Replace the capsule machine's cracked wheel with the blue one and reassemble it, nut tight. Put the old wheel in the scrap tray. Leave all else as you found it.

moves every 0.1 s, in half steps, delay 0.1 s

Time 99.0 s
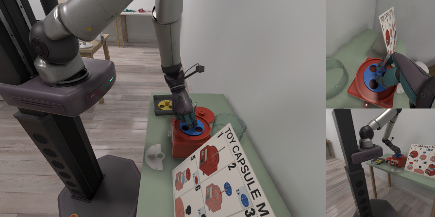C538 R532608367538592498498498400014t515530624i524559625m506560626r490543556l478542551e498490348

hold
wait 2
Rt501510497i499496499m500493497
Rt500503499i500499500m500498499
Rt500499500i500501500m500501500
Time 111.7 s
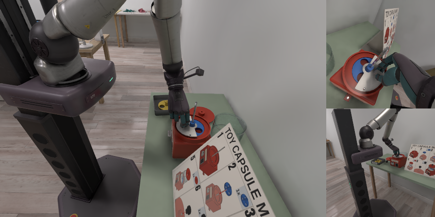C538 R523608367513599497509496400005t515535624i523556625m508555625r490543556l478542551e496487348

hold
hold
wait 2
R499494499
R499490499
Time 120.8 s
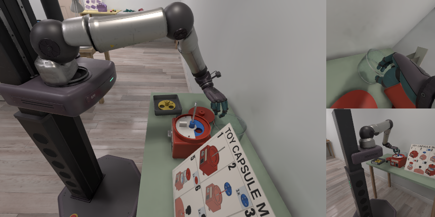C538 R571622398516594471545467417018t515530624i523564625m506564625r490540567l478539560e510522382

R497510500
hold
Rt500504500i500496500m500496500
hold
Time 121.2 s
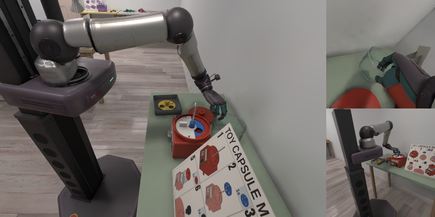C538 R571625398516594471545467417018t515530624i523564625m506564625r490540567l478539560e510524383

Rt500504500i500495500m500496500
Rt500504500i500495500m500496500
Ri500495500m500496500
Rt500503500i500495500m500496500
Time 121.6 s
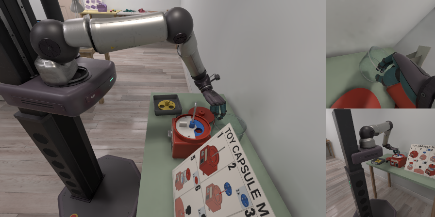C538 R571625398516594471545467417008t515535624i524558625m506558625r490540567l478539560e510524383

Rt500503500i500495500m500495500
Rt500504500i500495500m500495500
R499498499i500500499m500495500
Rt500506498i499496498m500497498r500500499l500500499
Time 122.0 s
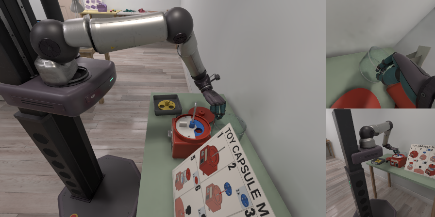C538 R571625398516594471545467417001t515538624i524553626m506554626r490540567l478539560e510523383

Rt502522490i497488495m499491494r500500497l501500498
Rt505535480i495481491m499484489l501500497
Rt506538477i495480490m499482488r500500497
Ri494479489m499481488r500500497l501500497
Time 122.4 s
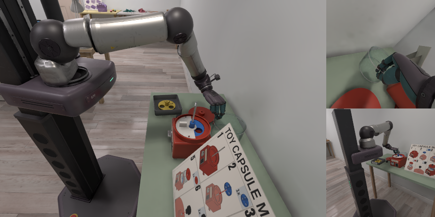C538 R571625398516594471545467417000t515541623i524552625m505553625r490540564l479539558e510524383

Rt506536479r500500497
Rr500500497l501500498
Rr500500497l500500498
hold
R499494499r500501497l500500498
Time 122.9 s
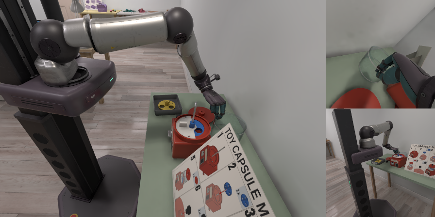C538 R571625398516595471545467417000t515541623i524552625m506553625r490540559l479539554e510524383

R499478499
R497456497
R496428499r500501498l500501499
R494404498500498500500
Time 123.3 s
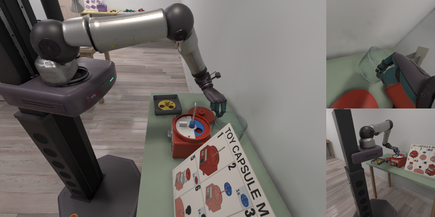C538 R571619398516595471545467417000t515541623i524552625m506553625r490541557l479539552e510519381

R493386496
R488378495r499502499l500501499
R484376494
R480376493500498500500e470416465
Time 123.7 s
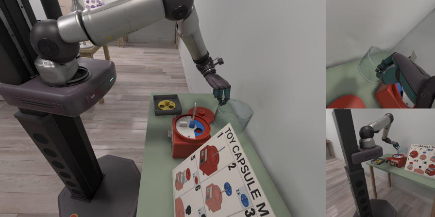C538 R569598397516595472546468418000t515541623i524552625m506553625r490542556l478541551e506503377

R472376489501498501500
R465378485501496501500
R456382483501496501500
R446388479501494501500
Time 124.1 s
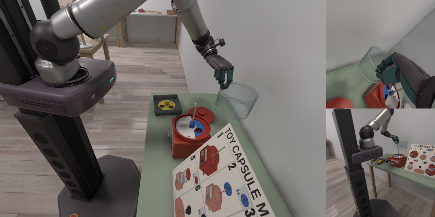C538 R564576395516595473549469418000t515541623i524552625m506553625r490543556l478541551e498486369

R435398474501494501500
R423408469503494503500
R409426464503492503500
R398442461503490503500
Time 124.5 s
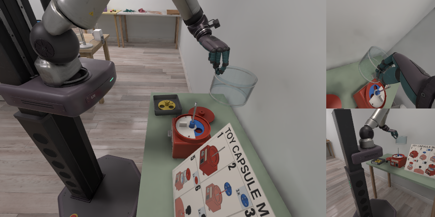C538 R551559390516596476552471420000t515541623i524552625m506553625r490543556l478541551e485470361

R391464457503490503500
R391482457504490504500
R403510462504490504500
R417536467503492503500e461478481
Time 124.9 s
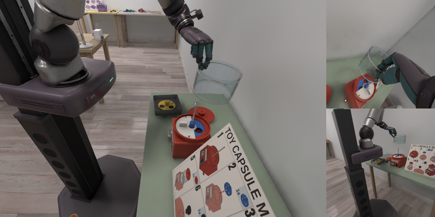C538 R532556383516597480558474423000t515541623i524552625m506553625r490543556l478541551e467458355

R436568476503494503500
R455592481
R472602489
R484598494500498500500
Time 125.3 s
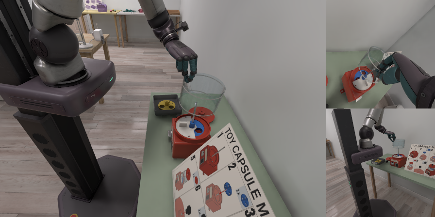C538 R523573380515597482561476424000t515541623i524552625m506553625r490543556l478541551e473462354

R491576498
R496552499
R496526499
hold
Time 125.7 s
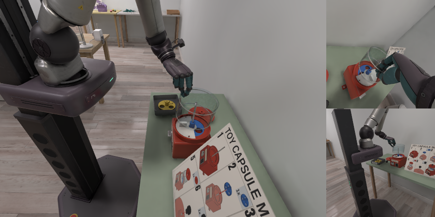C538 R522582380515597482561476425000t515541623i524552625m506553625r490543556l478541551e482469356

hold
R499498499
hold
hold
hold
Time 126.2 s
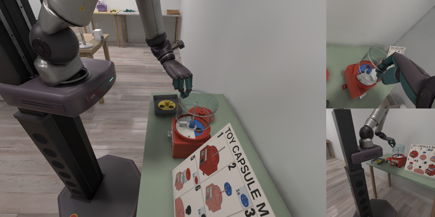C538 R522582380515597482561476425000t515541623i524552625m506553625r490543556l478541551e483469356

R500512497501504501500
R503528497502508504500
R503534497502508504500
R503530497503506503500
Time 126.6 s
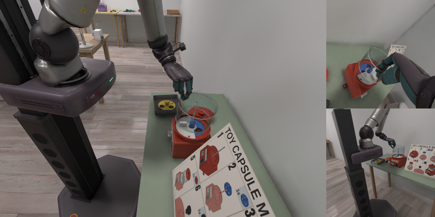C538 R523586380512598482559478422000t515541623i524552625m506553625r490543556l478541551e486472356

R501522496
R500518494
R501510493
R501506493499500499500
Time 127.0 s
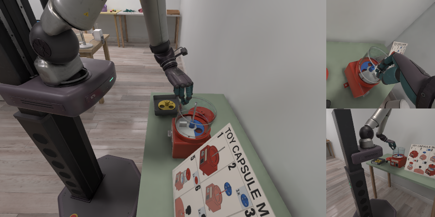C538 R523590379512598483558480421000t515541623i524552625m506553625r490543556l478541551e489475356

R500506497496500496500
R496508502493500493500
R495510503491500492500
R493512505491500492500
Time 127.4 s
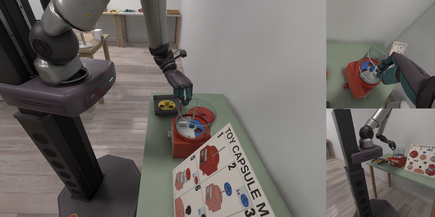C538 R523592379514597480558475422000t516541623i524552625m506552624r490543556l478541551e491477359

R490514505490500491500
R490512505488500492500e524530527
R493512505490500494500e523526523
R493508505494500495500
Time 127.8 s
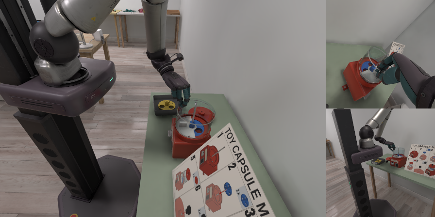C538 R522594380519595474556468424000t516541623i524552625m506552625r490543556l478541551e495482364

R493506505496500496500
R493504502496500496500
R495502503
hold
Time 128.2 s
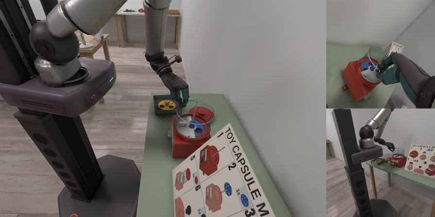C538 R522596381521594472556465425000t515541623i524552625m506552625r490543556l478541551e497484366

hold
hold
R499500499t504528486i496485493m498485491l500501500
Rt501510496i499495498m499495497l500501500
Rt500499500i500501500m500501500l500499500
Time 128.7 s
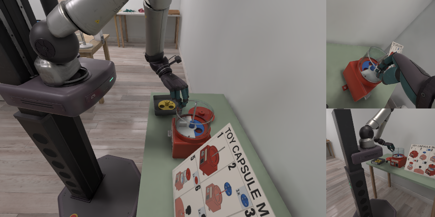C538 R522596381521594472556465425000t516541623i524552625m507553625r490543556l478542551e497484366

Rt500497500i500503500m500503500l500499500
Rt500495500i500505500m500504500
R497498497t500490500i501512500m500510500r500498504l501499504
Rt499490501i499510500m499509500r500499504l501499503
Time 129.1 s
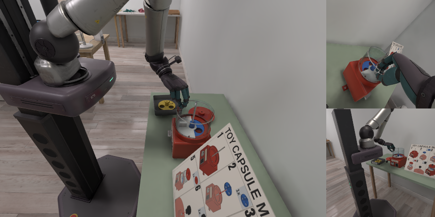C538 R522596381521594472556465425008t516535623i524558625m507558625r490542557l478541552e497484367

Rt499494501i499506500m499506500r500498507l501499506
R499496499
R497480500r500500504l501499504
R497458500t500501500r500500502l500500502
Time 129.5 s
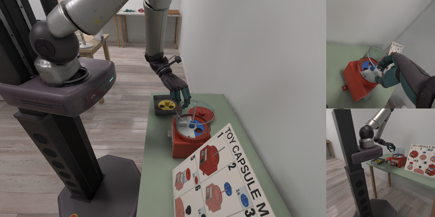C538 R522595381521594472556465425020t515529624i523564625m506564625r490541563l478539558e496483366

R499438501r500500502l500500502
R503430503501500501500t500494500i500506500m500506500
R514444515504500504500t500486500i500514500m500514500r500500502l501500501
R529466531506498505500
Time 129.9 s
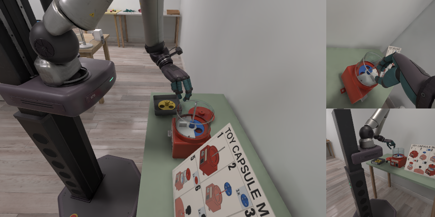C538 R522584382520594473556466424030t515524624i524570625m506570625r490541565l478539560e489474364

R548500548512498508500
R563524564515498510500
R571542574516498512500
R574548579518496513500e551566515
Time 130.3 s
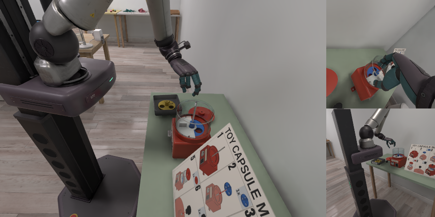C538 R533587393514597480559476423047t515516624i524578625m506578625r490541566l479539560e493479365

R576552580518496513500
R576554578518498513500
R573562575518498510500
R568572571518498510500
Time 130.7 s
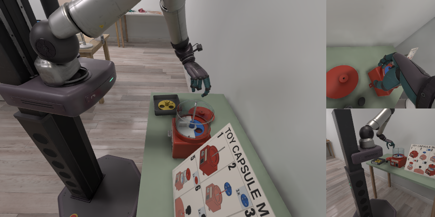C538 R547597408506599491561489422047t515516624i524578625m506578625r490541566l479539560e502492369

R557588559515498508500
R548598548512498508500
R532602533
R520598520506498502500
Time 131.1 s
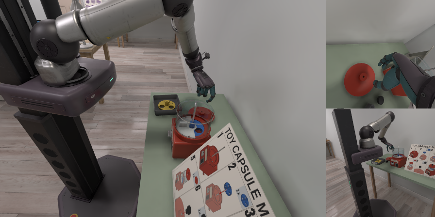C538 R556614418500600498562499422047t515516624i524578625m506578625r490541566l479539560e508508375

R508578509
R502556504
R499528501
hold
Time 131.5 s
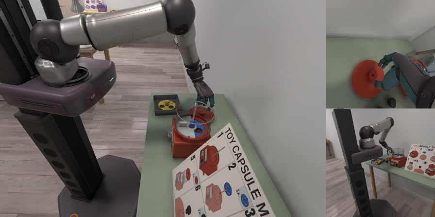C538 R557626420500600500563500422047t515516624i524578625m506578625r490541566l479539560e510517378

R499500499
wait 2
R499512499
R499526499
R499538499
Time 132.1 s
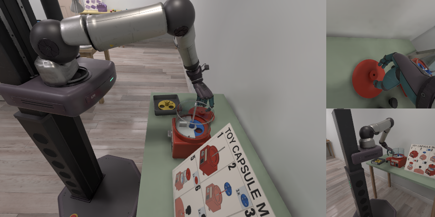C538 R557627420500600500563500422047t515516624i524578625m506578625r490541566l479539560e510518379

R499542499
R497538497
R497532497
R497520500
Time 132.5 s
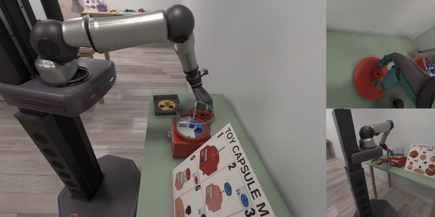C538 R557635420500600500563500422047t515516624i524578625m506578625r490541566l479539560e511523381

hold
hold
Rt500506500i500495500m500495500
hold
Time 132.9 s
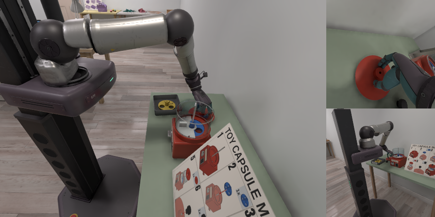C538 R557637420500600500563500422047t515516624i524578625m506578625r490541566l479539560e511525381

Ri500495500
Rt500504500i500495500m500496500
Rt500504500i500495500m500496500
Ri500495500m500496500
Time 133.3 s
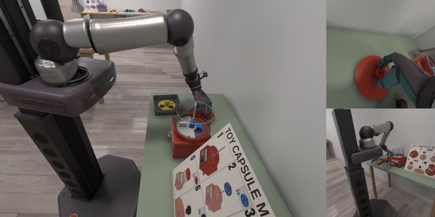C538 R557637420500600500563500422034t515522624i524571625m506572625r490541566l479539560e511525381

Rt500504500i500495500m500496500
Rt500499500i500498500m500496500
Rt500499500i500501500m500496500
Rt501506499i500497499m500499499r500500499
Rt501516496i499493498m500497498r500500497l500500498
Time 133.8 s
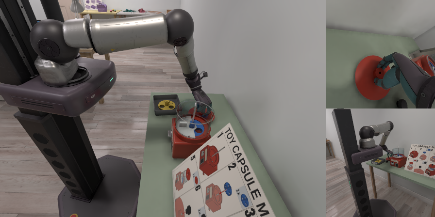C538 R557636420500600500563500422030t515523625i524568625m506567625r490541566l479539560e511524381

Rt502518496i499492498m500495498
Ri499492498r500500497l501500497
Rt501514497m500494498r500500497l501501497
hold
Rr500500497l500500498
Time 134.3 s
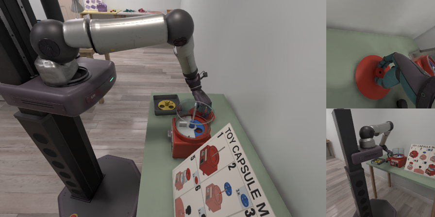C538 R557637420500600500563500422027t515526624i524568625m506568625r490541562l479540556e511525381

Rr500500497l500500498
hold
R499494499r500501497l500501498
R499476499
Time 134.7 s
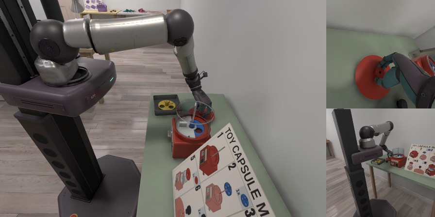C538 R557636420500600500563500422027t515526624i524568625m506568625r490541559l479540554e511524381

R497452497
R497422497r500501498l500501498
R495398493t502515496i499491498m500494498
R494380489t502517495i499490497m500493497r500501499
